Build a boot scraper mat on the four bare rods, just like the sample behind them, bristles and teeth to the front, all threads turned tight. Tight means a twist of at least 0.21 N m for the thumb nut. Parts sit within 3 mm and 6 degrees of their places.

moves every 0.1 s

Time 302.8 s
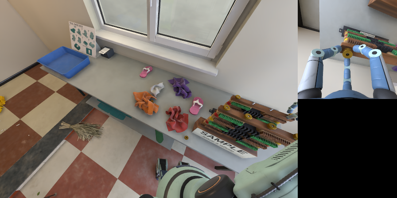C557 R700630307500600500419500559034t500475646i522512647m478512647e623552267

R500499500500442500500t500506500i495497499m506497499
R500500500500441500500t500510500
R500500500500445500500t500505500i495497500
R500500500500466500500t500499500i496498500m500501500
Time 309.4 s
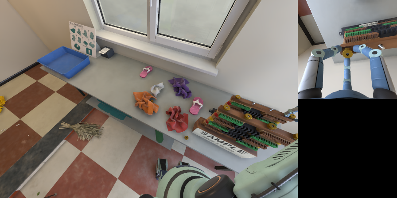C557 R700630307500600500453500588034t500475647i522512647m478512647e623552268

R500500500500441500500
R500500500500441500500
R500500500500441500500t500506500i496498500m505497500
R500500500500442500500m509495500
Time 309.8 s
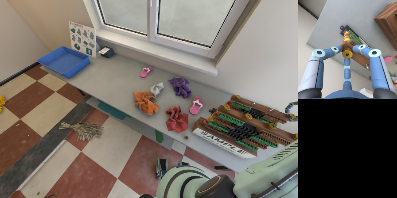C557 R700630307500600500402500519029t500478647i520512647m480511647e623552268

R500500500500446500500t500506500i495497500m504498500
R500500500500465500500t500506500i495497500m500501500
R500500499500487500500t500501500i495497500
Rt500503498i497497498m507497497
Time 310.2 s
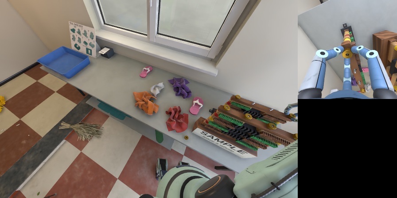C557 R700630307500600500403500477025t500480648i516510648m480511647e623552268

R499500500t500507496i494495496m513493495
R499500500500505500500m512493495
R500500500500525500500m510494496
R500500500500547500500m509495496
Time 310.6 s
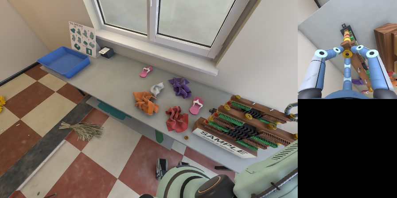C557 R699631307500600500400500503022t500481647i517509647m483510647e623552267

R500500500500557500500i492497496m508493496
R500500499500559500500t500508497i491497496m509492496
R500499499500560500500t500509496i489496495m510491495
R500499500500559500500t500510496m511491494
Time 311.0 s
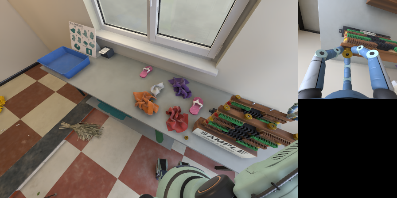C557 R699631307500600500440500580022t500481647i516510646m483510647e623552267

R500500500500559500500i490495495
R500500500500558500500t500509496
R500499500500560500500m511491494
R500499500500559500500
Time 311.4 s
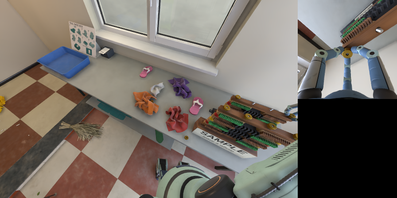C557 R699631307500600501525499597022t500481647i517510646m483510647e623552267

R500500500500559500500
R500500499500559500500
R500499499500559500500
R500499499500559500500i489495495m510490494
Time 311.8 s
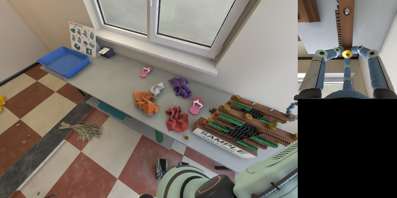C557 R699631307500600500591499542022t500481647i517510646m483510647e623552267

R500500500500559500500
R500500500500559500500
R500499499500559500500
R500500499500559500500
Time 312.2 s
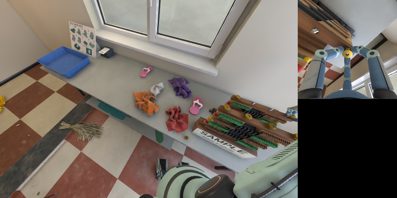C557 R699631307500600500589500455022t500481647i517509646m484509647e623552267

R500500499500559500500
R500500499500559500500
R500500499500559500500
R500500500500559499500m509490495
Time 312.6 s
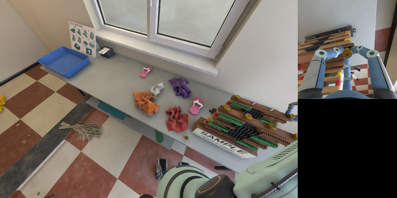C557 R700631307500600501521501402022t500481647i517509646m483509647e623552267

R500500500499559499500
R500500500500559500500
R500500500500559500500
R500500500500555500500t500507497i492497496m507492496
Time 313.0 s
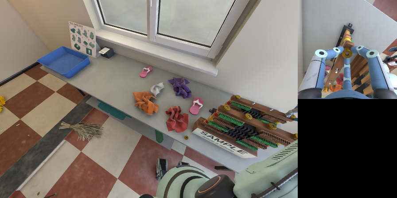C557 R699631307500600500437500423022t500481647i516509646m483509647e623552268

R500500500500533500500t500503499i497499499m503497499
R500500500500511500500t500499500i501501500m499500500
Rt500497500i503502500m497501500
Rt500495500i504503500m495502500
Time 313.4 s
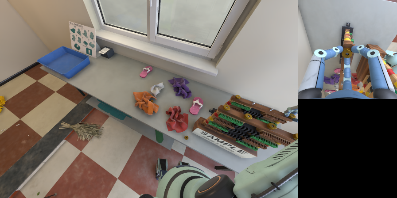C557 R699631307500600500423500436027t500478647i518510646m481510647e623552268

Rt500495500i504503500m495503500
R500500500t500497500m496503500
Rm497503500
hold
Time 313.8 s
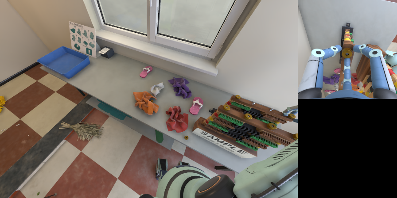C557 R699631307500600500423500436036t500474647i522513647m477513647e623552268

Rm500501500
Rm501499500
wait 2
R500500500500476500500
R500500500500451500500
R500500500500442500500
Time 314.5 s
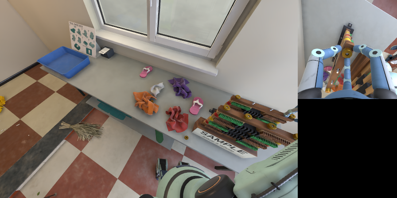C557 R699631307500600500450500413035t500474647i522513647m478512647e623552268

R500500500500441500500
R500500500500441500500
R500500500500441500500
R500500500500441500500
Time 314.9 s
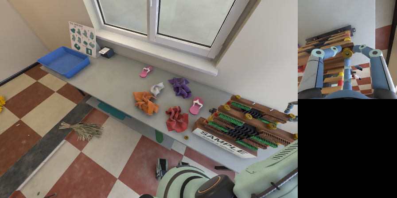C557 R699631307501600500537500407035t500474647i522513647m478512647e623552268

R500500500500441500500
R500500500500442501500
R500500500500441501500
R501500499500441500500
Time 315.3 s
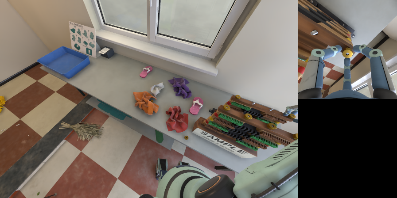C557 R699631307500600500596500471035t500474647i522513647m478512647e623552268

R500500500500441500500
R500500500500441500500
R500500500500441501500
R500500500500442501500
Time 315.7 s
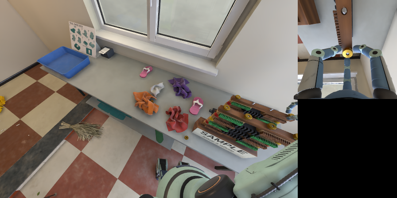C557 R700631307500600500583500556035t500474647i522513647m478512647e623552268

R500500500500440500500
R500500500500441500500
R500500500500442500500
R500500500500441500500
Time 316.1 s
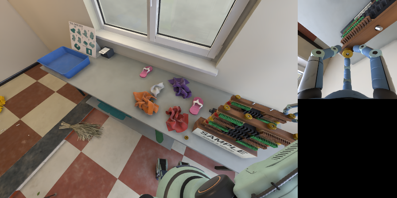C557 R700631307500600500508500600035t500474647i522513647m478512647e623552268

R500500500500440500500
R500500500500441500500
R500500500500441500500
R500500500500441500500
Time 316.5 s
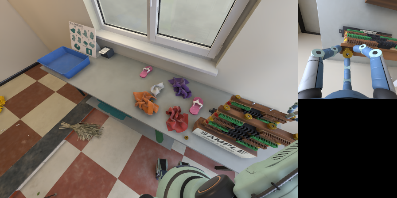C557 R700631307500600501435500576035t500474647i522513647m478512647e623552267

R500500500500441500500t500506500i495497500m505497500
R500500500500441500500i491495500m509495500
R500500500500445500500t500506500i496497500m505498500
R500500500500466500500t500506500i495497500m501500500
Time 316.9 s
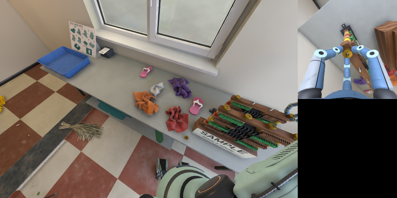C557 R700631307500600500401500488025t500480647i517511647m481509647e623552267

R500501500500488500500t500503499i497497498m505499498
Rt500505497i492495496m509496496
Rt500508496i489492494m514493494
R500500500500504500500t500511495i487491493m516492492
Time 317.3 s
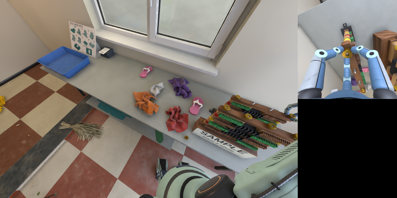C557 R700631307500600500403500478022t500481647i516510647m482509647e623552268

R500500500500525500500t500516492i480488488m522489488
R500500500500547500500t500517491i479488487m522489487
R500500500500557500500i478489487m521487487
R500500499499559500500
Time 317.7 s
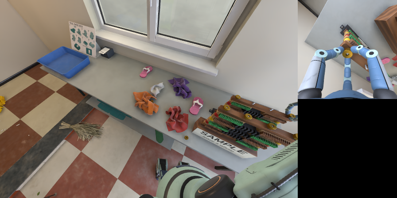C557 R700631307500600501406500535021t500482646i517508647m484510646e623552267

R500499499499560500500t500516492m520486487
R500499500500559500500
R500500500500559499500
R500500499500559499500i477491487m519485487
